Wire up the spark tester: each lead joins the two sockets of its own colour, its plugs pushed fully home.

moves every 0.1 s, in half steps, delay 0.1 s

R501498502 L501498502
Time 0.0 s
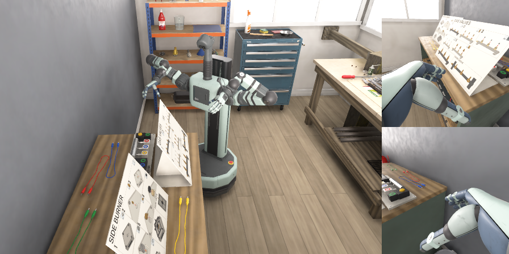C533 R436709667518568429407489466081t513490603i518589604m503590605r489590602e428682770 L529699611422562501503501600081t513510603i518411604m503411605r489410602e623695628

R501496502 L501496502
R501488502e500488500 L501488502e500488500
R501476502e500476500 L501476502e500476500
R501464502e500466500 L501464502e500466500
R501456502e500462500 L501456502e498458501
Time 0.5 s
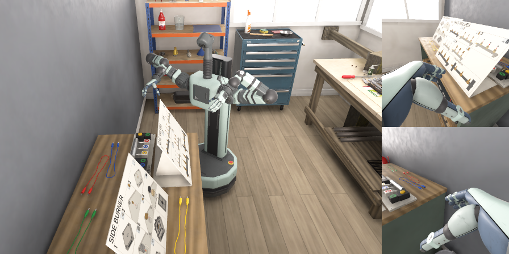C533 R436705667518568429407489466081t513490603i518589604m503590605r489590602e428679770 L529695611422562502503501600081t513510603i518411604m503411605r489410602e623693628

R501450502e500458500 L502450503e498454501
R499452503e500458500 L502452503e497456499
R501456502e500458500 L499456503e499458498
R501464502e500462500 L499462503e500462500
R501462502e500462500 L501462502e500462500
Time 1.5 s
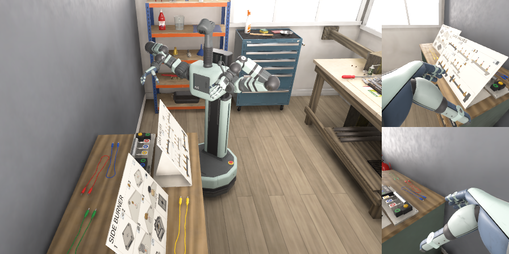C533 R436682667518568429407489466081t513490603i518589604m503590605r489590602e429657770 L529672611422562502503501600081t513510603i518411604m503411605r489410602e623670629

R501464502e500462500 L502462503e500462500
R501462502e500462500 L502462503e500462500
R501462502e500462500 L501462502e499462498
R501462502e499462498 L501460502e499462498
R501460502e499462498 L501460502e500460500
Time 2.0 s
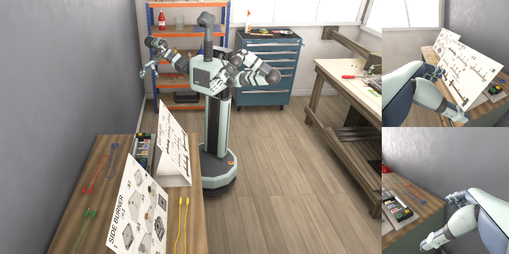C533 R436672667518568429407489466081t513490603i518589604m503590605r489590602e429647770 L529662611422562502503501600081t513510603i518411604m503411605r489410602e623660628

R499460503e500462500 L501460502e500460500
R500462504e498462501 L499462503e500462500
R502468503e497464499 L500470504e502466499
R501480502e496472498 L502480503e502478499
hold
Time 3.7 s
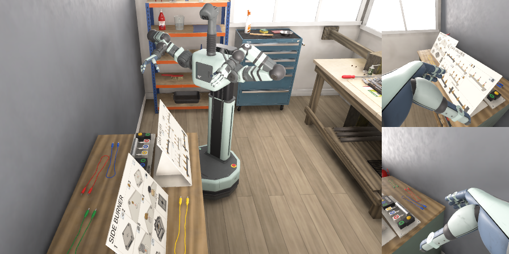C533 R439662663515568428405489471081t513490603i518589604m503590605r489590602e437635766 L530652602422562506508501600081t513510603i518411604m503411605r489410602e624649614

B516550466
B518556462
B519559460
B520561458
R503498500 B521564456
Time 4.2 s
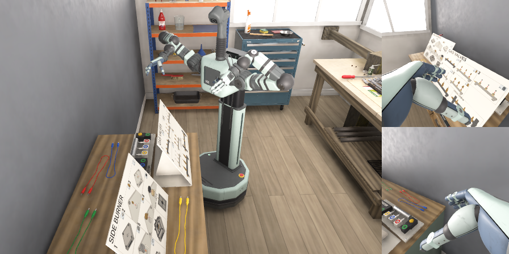C533 R448662652505568427402489484081t513490603i518589604m503590605r489590602e459635754 L529652579423562516521501598081t513510603i518411604m503411605r489410602e625649579

B521566455
B522567455
B522566455
B521564457
B520562458
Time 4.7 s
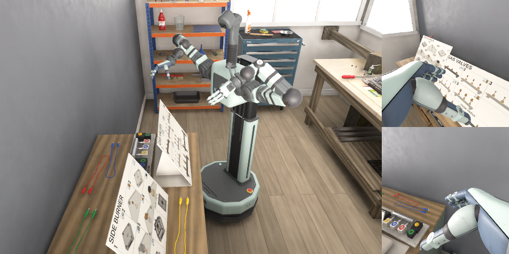C533 R457662636492568427401489501081t513490603i518589604m503590605r489590602e485635735 L524652550427562529538501593081t513510603i518411604m503411605r489410602e618648534

B519559459
B517554462
B516550466
B514545470
B512539474
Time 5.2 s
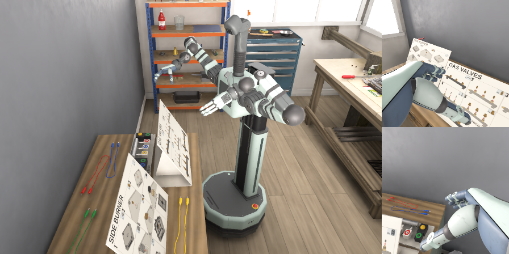C533 R462662621481568429402489515081t513490603i518589604m503590605r489590602e504635715 L516652527432562540551501586081t513510603i518411604m503411605r489410602e606648497

B510531479
B508525483
B505518488
B502510493
hold
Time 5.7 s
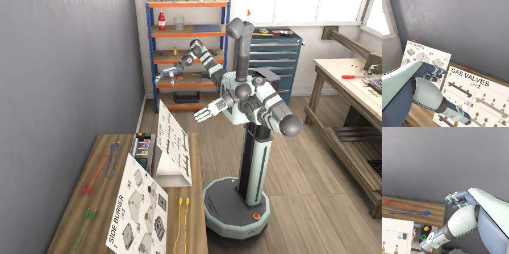C533 R463662613476568431403489523081t513490603i518589604m503590605r489590602e513635704 L510652515436562545557501582081t513510603i518411604m503411605r489410602e598648478

hold
hold
hold
hold
hold
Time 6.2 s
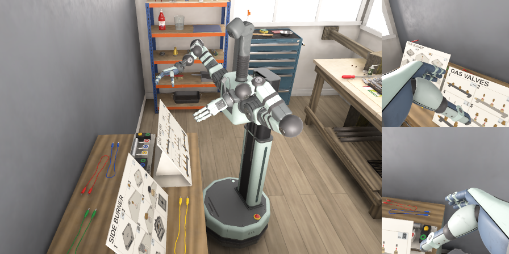C533 R463662614476568431403489523081t513490603i518589604m503590605r489590602e514635703 L510652515436562545558501582081t513510603i518411604m503411605r489410602e597649477

hold
hold
E500501
E500514
E500540
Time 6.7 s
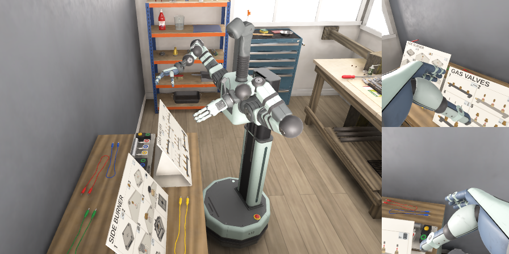C533 R463662613476568431403489523081t513490603i518589604m503590605r489590602e514635703 L510652515436562545558501582081t513510603i518411604m503411605r489410602e597649477

E500566
E500580
E500571
hold
hold
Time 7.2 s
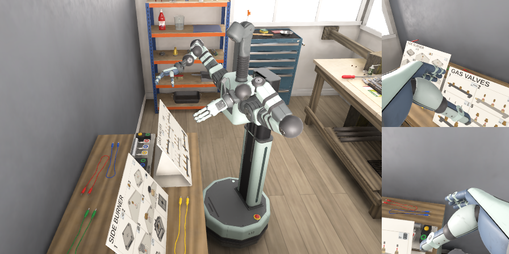C533 R463662613476568431403489523081t513490603i518589604m503590605r489590602e514635703 L510652515436562545558501582081t513510603i518411604m503411605r489410602e597649477

hold
hold
hold
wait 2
R489498480505494489500t500502501i500498501m500498500r500498500 L479502497496510494500t500498501i500502501m500502500r500503500
R476498456512488479500t500505501i500494501m500494500r500494500 L453504492494522489500t500495501i500506501m500506500r500506500
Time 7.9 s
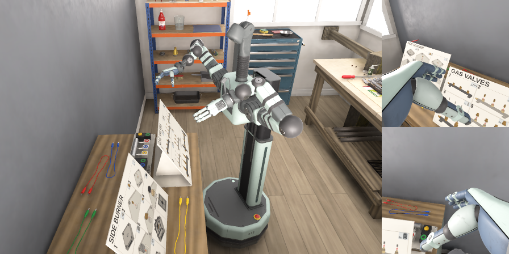C533 R463662613476568431403489523081t513490603i518589604m503590605r489590602e514635703 L510652515436562545558501582081t513510603i518411604m503411605r489410602e597649477

R462500434517484468500t500509501i500491501m500491500r500491500 L427508482490532482500t500491501i500509501m500509500r500509500e458486496
R452500417520480461500t500510500i500490500m500489500r500490500 L410510476489538480500t500490500i500510500m500511500r500510500
R450500411521478459500t500511500i500490500m500489500r500490500 L403512477488540479500t500489500i500510500m500511500r500510500
R453500415521478459500t500511500i500490500m500489500r500489500 L404510480488542479500t500489500i500510500m500511500r500511500
R467508428521478459500t500507500i500497500m500498500r500493500 L405510483488542479500t500493500i500503500m500502500r500506500
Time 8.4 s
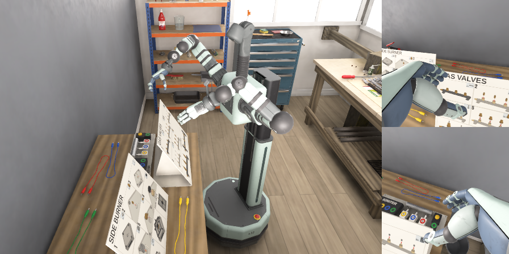C533 R454663595510581442402517508062t513502604i518576605m503577605r490578602e503622682 L490655510463575554579495561062t513498604i518424605m503423605r490423602e585642478

R484518440520480461500t501525497i500486499m500493499r500495500 L405510483487540481500t501475497i500514499m500507499r500505500
R499522460515484467500t500501500i500498500m500498500r500499500 L406510483487538481500t500499500i500502500m500502500r500501500
R507522479511488476500t500508500i500495500m500495500r500498500 L412512486488538479500t500492500i500505500m500505500r500502500e377444582
R509514495506492487500t499491501i500504500m500499500r500499500 L424518494487538481500t499509500i500496500m500501500e376456597
Ri500502500 L438524500487538481500t500506500i500498500e373482605
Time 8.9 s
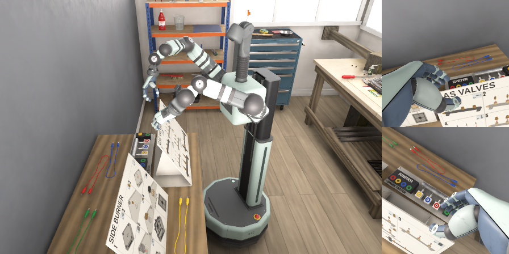C533 R451668581545580460412548497040t513516604i518566605m503569605r490570602e496618654 L465660505501585553594481528039t513484604i518434605m503431605r490430602e556627491

Rt500494500 L466526511490534484500t500506500e398504583
L491524516491528487500e436512552
L503516508494516493500
L505506503
hold
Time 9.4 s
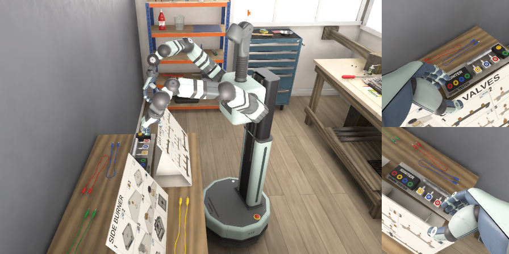C533 R451669581547579461413550496045t512510605i518568605m503568605r490569602e496618653 L457667506526587541595469504045t513489604i518432605m504432605r490431602e535625509

hold
hold
hold
R503500503
L505498504
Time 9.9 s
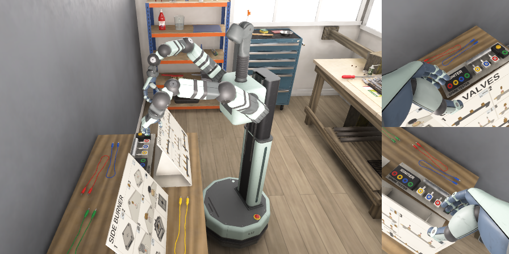C533 R451668581547579461413549496045t513510605i518568605m503568605r490569602e496618653 L457667506526587541595470504045t513489604i518432605m504432605r490431602e535625509

hold
hold
hold
R511514494t500501500i500499500m500499500r500499500 L508518510t500498500i500501500m500501500r500501500
R522530486t500505500i500495500m500496500r500495500 L514538517501500498500t500495500i500505500m500504500r500505500
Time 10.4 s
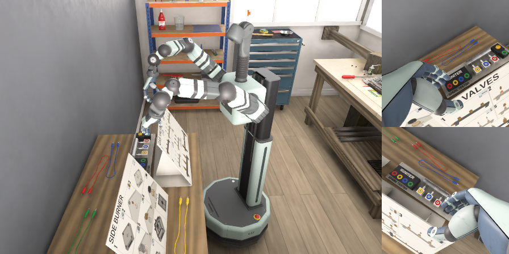C533 R451668581547579461413549496045t513510605i518568605m503568605r490569602e496618653 L457667507526587541595470504045t513489604i518432605m504432605r490431602e535625509

R527542479499502497500m500495500 L517546521t500495500m500505500
R531546477t500505500i500495500r500495500 L517550525t500495500i500505500r500505500
R527540479500500500500t500504500i500495500m500496500r500495500 L517544525t500496500i500505500m500504500r500505500
R522530486t500504500i500495500m500496500r500495500 L515534520t500496500i500505500m500504500r500505500
R515522491t500504500i500494500m500496500r500495500 L511522514t500496500i500506500m500504500r500505500
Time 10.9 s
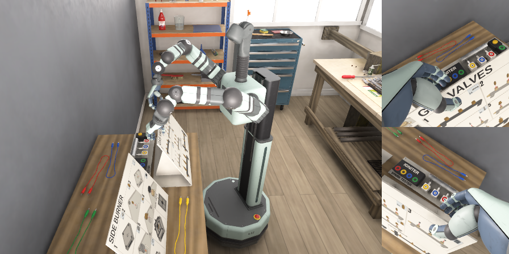C533 R458679576547579461414550497034t513516605i518562605m503563605r490563602e492622654 L461679512527587542595469504033t513484604i518438605m504437605r490437602e541628500

R511512496t500504500i500494500m500496500r500495500 L507512510t500496500i500506500m500504500r500505500
Rt500505500i500494500m500496501r500495500 Lt500496500i500506500m500504500r500505500
Rt500505500i500494500m500496501r500495500 Lt500496500i500506500m500504500r500505500
Rt500505500i500494500m500495500r500495500 Lt500496500i500506500m500504500r500505500
Rt500505500i500494500m500494500r500495500 Lt500496500i500506500m500504500r500505500
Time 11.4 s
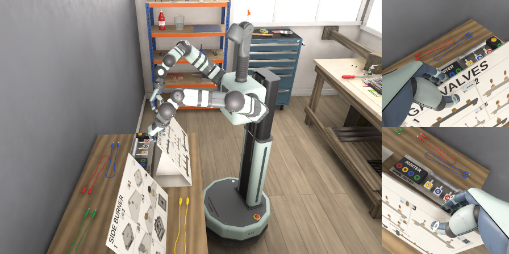C533 R460682574547579461413550497020t513522605i518553606m504557606r490555602e491623654 L462682514527587542595469504020t513478604i518447606m504444605r490445602e543629498

Rt500505500i500494500m500494500r500495500 Lt500496500i500506500m500504500r500505500
Rt500505500i500494500m500494500r500495500 Lt500495500i500506500m500504500r500505500
Rt500505500i500494500m500494500r500494500 Lt500495500i500506499m500504500r500505500
Rt500505500m500494500r500494500 Lt499495500i500504499m500504500r500505500
Rt500501499m500494499r500495500 Lt499495500i500502500m500504500r500505500
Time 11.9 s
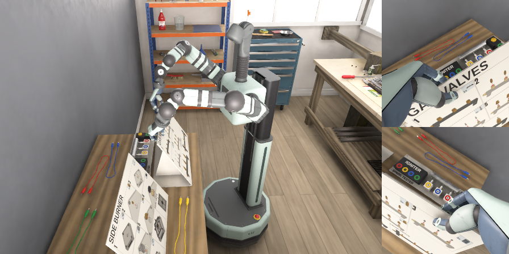C533 R460682574547579461413550497005t513529605i518544606m504548606r490547602e491623654 L462682514527587542595469504006t513472605i518456606m504450605r490453602e543629498

Rt500505498i500496499m500499499r500494500 Lt499500500i500501500m500504500
R510498507t501512495i499493497m500499498 L510498507m500504500
R518496513t502518493i499490496m500498498r500497498 L518496513m500505500
R523496522500498500500r501495498 L529496522499498502500t501494499i500504499m500500499r500503500
R523496532500496500500e498508532 L535496534499494502500t501488496i499508497m500500499r500504500
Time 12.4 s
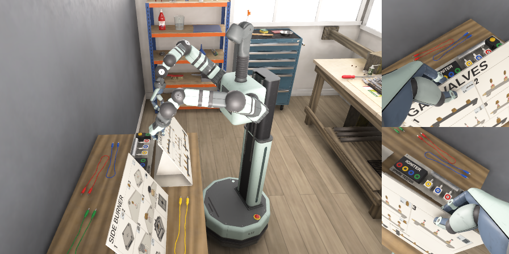C533 R461682575547579461413550497000t513531604i518542605m503543604r489542603e492623656 L464682515527587542595469504002t512471605i518456606m504456605r490457602e544629497

R520498547500492500500t501516494r501496498 L542498548500490500500t502482493i499511495m500501498
R514500557500486500500r501495498 L543498559500488500500t502482493i498512495m500503499r501504498
R509500561500484500500 L542500566500486500500r501506497
R507498561500484500500 L541498565500484500500t502484494m500502499e517504488
R506498560500484500500 L541498565501482498500t502484494
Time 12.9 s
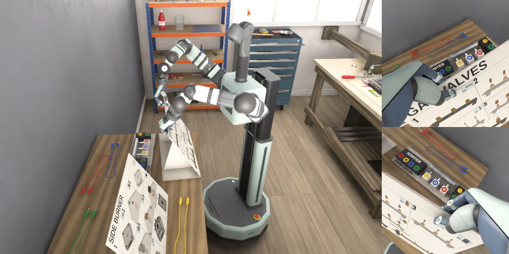C533 R466682587550579466414550488000t513531604i519541605m503543604r489542603e493624668 L474682528522587544594469513000t512468604i515457606m503456604r489459603e553629491

R502500558501484498500 L539500564501482498500i502512495
R500500557501484498500 L538498566500482500500
R500498557500482500500 L538498566500482500500
R500498557500482500500r501494497 L540498567500482500500
R501498555500484500500 L538500566500482500500
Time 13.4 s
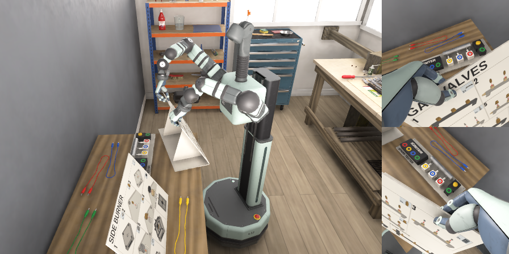C533 R466682603556579474417550475000t513531604i519541605m503543604r489542603e497627679 L483682545515587547591469528000t512468604i515457605m503457604r488459603e556626492

R501498547500486500500 L531500556501486498500
R499498537502488501500 L524500544501488498500t500483493
R499502526502492501500 L519502531500490500500
R501502518502494501500 L514504522500494500500
R501500512 L510502511
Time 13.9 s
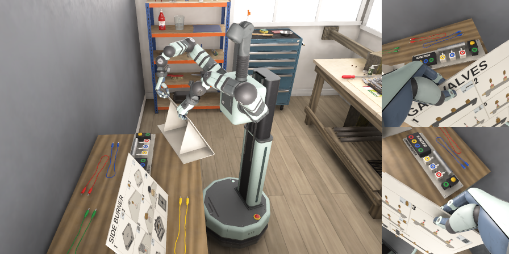C533 R466682614558579481421550464000t513531604i519541605m503543604r489541603e500628685 L490682560509587549587470539000t512468604i515457605m503457604r489459603e554621497

hold
hold
hold
Rt500513495i498493497 Lt500488496i502510496m500501500r501504498
Rt500504499i499498499m500499500r501498499 Lt500496499i501503499m500501500r501501499
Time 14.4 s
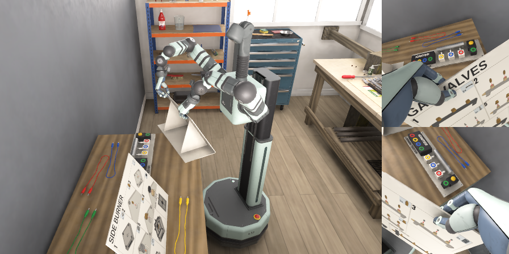C533 R466682616559579482422550463000t514531604i518541605m503543604r489541603e500628686 L491682562508587549586469540000t512468604i515457605m503457604r488459603e553620498

Rt500499500i501500500m500501500r500501500 Lt500501500i499500500m500499500r500499500
Ri501501500 Li498499500
Rm500502500r500501500 Lm500498500r500499500
Rt500500499i500501500m500502500r500501500 L501500498500498500500t499500500i499499500r500499500
Rt500498500i500503501m500504500r500503500 Lt499502499i499497499m500497500r500497500
Rt499493500i499507501m500507501r500508499 Lt499507499i500491499m500493500r500492500
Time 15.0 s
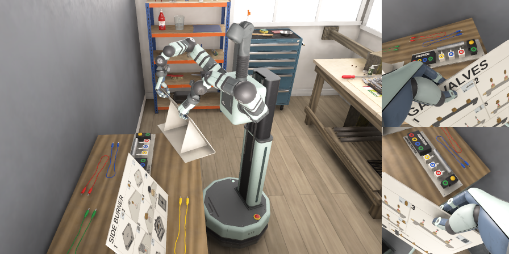C533 R466682616558579482421550463003t514528604i519543605m503544604r489543603e500628686 L491682561508587549586469540002t513470605i514456606m503455604r489458603e553620498

Rt499490500i499512500m500510501r500511499 Lt500511499i501487500m500489501r500490499
Rt499489500i499515499m500512501r501512500 Lt500511500i501487500m500487501r500488499
Rt500489500i500515499m500513501r501513500 Lt501511500i502488500m500487501r501487499
Rt500489500i500513499m500512500r501514500 Lt500510500i502489500m500488500r501485500
Ri500509500m500509500r500511499 Li502492500m500492500r501488500
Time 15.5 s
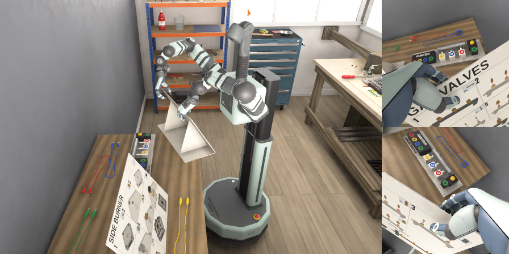C533 R466682616558579482421550463030t513516604i518559605m503559605r489557603e500628686 L491682561508587549586469541030t512483604i515441605m503440605r489443602e553620498

Rt500496500 Lt500503500r500493500
Rt499500500
Rt500502500r500501500
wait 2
R500496500 L503494499
R487476505 L501474487
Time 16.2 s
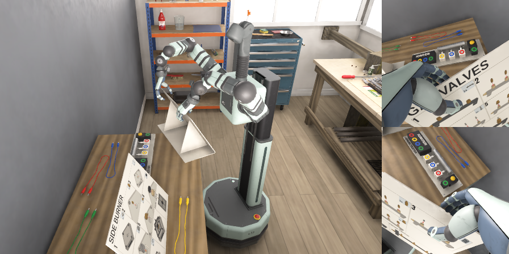C533 R466682616558579482421550463044t513511604i518568605m503568605r490568602e500628686 L491682561508587549586469541044t512489604i517433605m503432605r489432602e553620498

R469454510 L497450472
R457434513500500500500 L497428459
R451426515 L497420454e528492495
R469452510e506468454 L498448471
R490482502 L501480489
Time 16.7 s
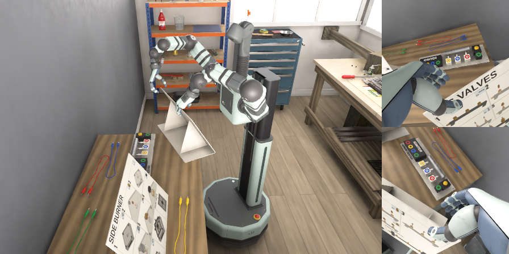C533 R456670619559579482422550463044t513511604i518568605m503568605r490568602e501621677 L490668553508587549586469541044t512489604i517433605m503432605r489432602e560618497

hold
hold
hold
hold
R503498497 L503500497
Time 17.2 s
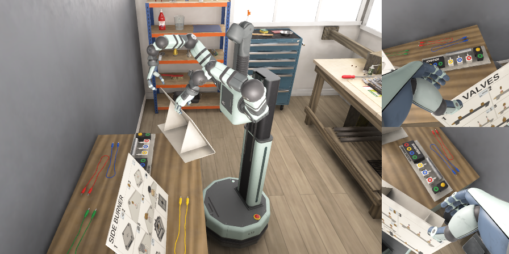C533 R455668619559579482422550463044t513511604i518568605m503568605r490568602e502619675 L490666552508587549586469541044t512489604i517433605m503432605r489432602e560618497

R503498497
hold
hold
hold
B501503502
L503500499 B505513508
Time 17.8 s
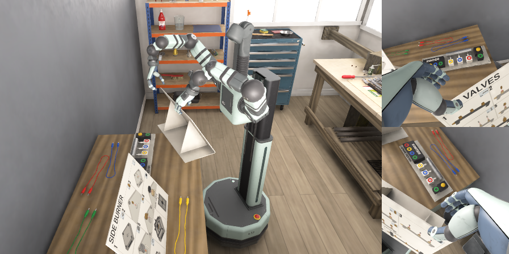C533 R455667619559579482422550463044t513511604i518568605m503568605r490568602e502619675 L490666552508587549586469541044t512489604i517433605m503432605r489432602e561618497

B511527516
B516540524
B519549529
B520554532
L504498500 B520554532
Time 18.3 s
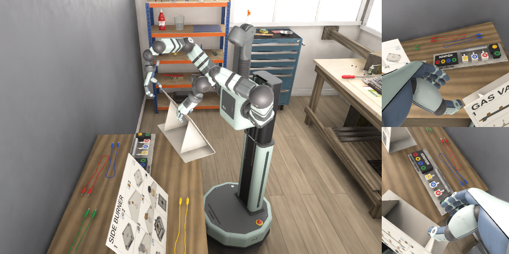C533 R453668593560579486424550458044t513511604i518568605m503568605r490568602e496619651 L492666528505587549583469547044t512489604i517433605m503432605r489432602e567619478

B518549529
B515540524
B510528517
B506515509
B504507505
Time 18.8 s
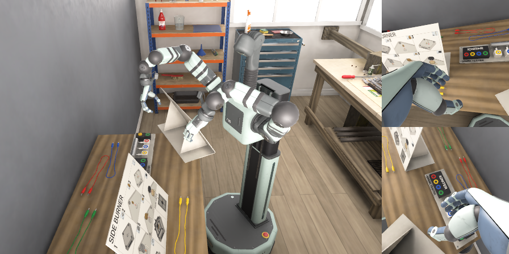C533 R454667553561579493429550451044t513511604i518568605m503568605r490568602e491619617 L500666493500587550578469554044t512489604i517433605m503432605r489432602e579618452

R499500512 B508512509
B515525517
B522538525
B527546531
B530551534
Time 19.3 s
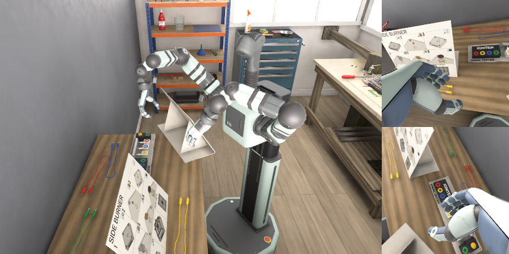C533 R453668538561579494431550447044t513511604i518568605m503568605r490568602e487619600 L502666480497587549575469559044t512489604i517433605m503432605r489432602e584618439

B529550533
B526545530
B521536525
B515524517
B507512509
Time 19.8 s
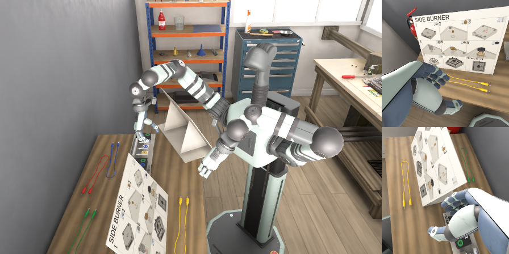C533 R457667490561579503438550440044t513511604i518568605m503568605r490568602e483619560 L512666438491587549568469567044t512489604i517433605m503432605r489432602e597618412

B505506505
B512511509
B522522517
B531532524
B537539529
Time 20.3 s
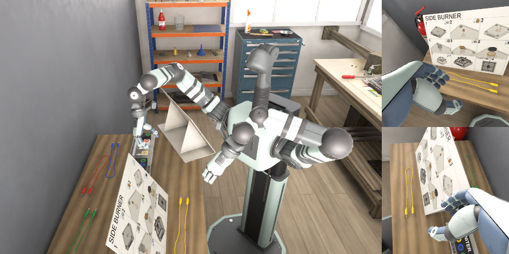C533 R457667479561579504441549436044t513511604i518568605m503568605r490568602e480619545 L515665430489587547565470570044t512489604i517433605m503432605r489432602e601618402

B540542532
B540542532
B535537527
B528530522
B519520516
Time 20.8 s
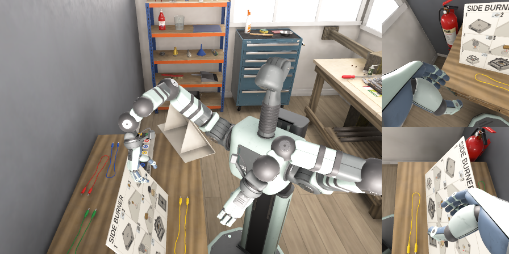C533 R461668431560579513448550431044t513511604i518568605m503568605r490568602e476619504 L523667388484587547557469576044t512489604i517433605m503432605r489432602e611618375

B509509508
hold
hold
hold
hold
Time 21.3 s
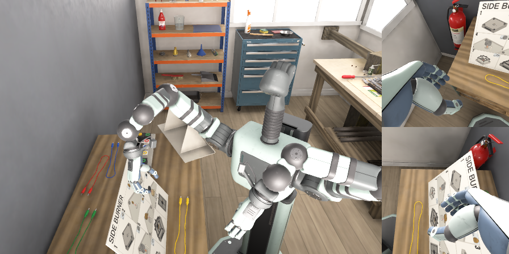C533 R462667422560579514450550429044t513511604i518568605m503568605r490568602e475619494 L526666381483587546554469578044t512489604i517433605m503432605r489432602e615618369

hold
hold
hold
hold
hold
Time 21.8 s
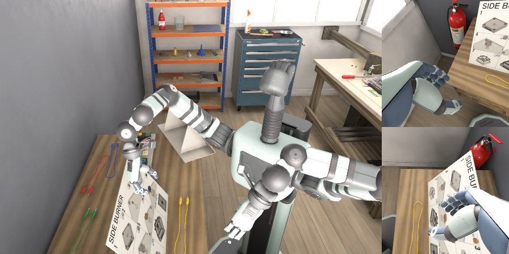C533 R462668421560579514450550429044t513511604i518568605m503568605r490568602e475619493 L526666380483587547554469578044t512489604i517433605m503432605r489432602e615618369

E499501
E486501
E459501
E425502
E396502
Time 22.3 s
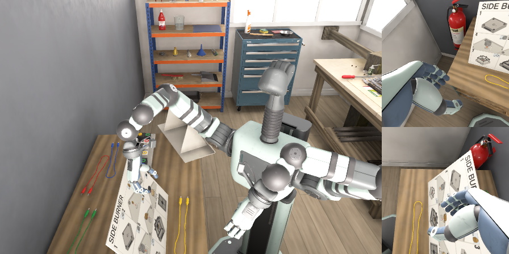C533 R462667421560579514450550429044t513511604i518568605m503568605r490568602e475619493 L526666380483587547554469578044t512489604i517433605m503432605r489432602e615618369

E380502
E381502
E400502
E433502
hold
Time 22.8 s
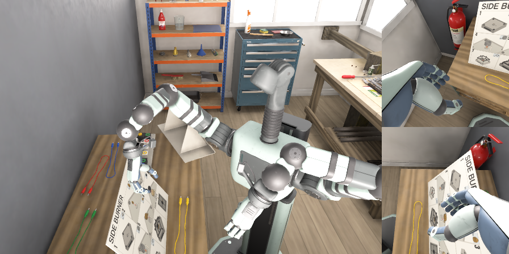C533 R462667421560579514450550429044t513511604i518568605m503568605r490568602e475619493 L526666381483587547554469578044t512489604i517433605m503432605r489432602e615618369

hold
hold
hold
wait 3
Rt500499500i499502500m500498500
Rt500493501i498508501m500487494r500492498
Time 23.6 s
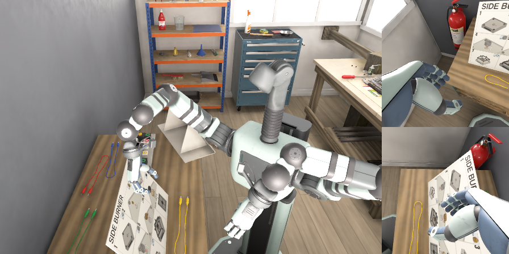C533 R462667421560579514450550429044t513511604i518568605m503568605r490568602e475619493 L526666381483587547554469578044t512489604i517433605m503432605r489432602e615618369

Rt500486500i497515500m501476481r501478488
Rt500482499i496517498m502473466r502467468
Rt500485498i497513497m501483466r502476462
Ri498507498m501493481r501489468
Rm500498493
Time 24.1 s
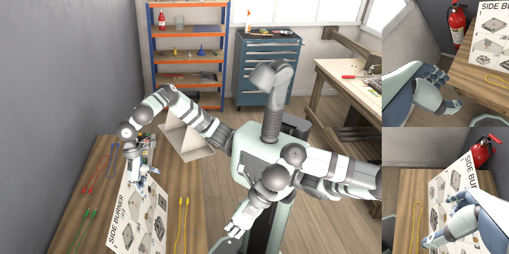C533 R462667421560579514450550429058t512492604i513587604m505537568r491535566e475619493 L526666381483587547554469578044t512489604i517433605m503432605r489432602e615618369

Rm500500496
Rr500500498
R494494511500504502500t500508501i500490500
R477486526499510504500t500511497i500487495
R455478547497516506500t500513492i500486491
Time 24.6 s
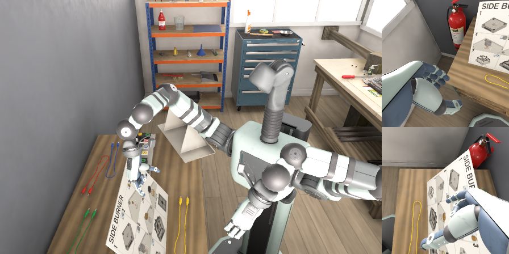C533 R461667423559580513448550430053t513494604i513583604m505537563r491534556e475619494 L526666380483587547554469578044t512489604i517433605m503432605r489432602e615618369

R437474566496520509500t500511488i500490488e515488537
R427476574496524509500t500510489i500491492
R425480576496526509500t501510493i501491496
R425488578496526509500t501511497i501490499
R423492577496524511500t501510499i501489500
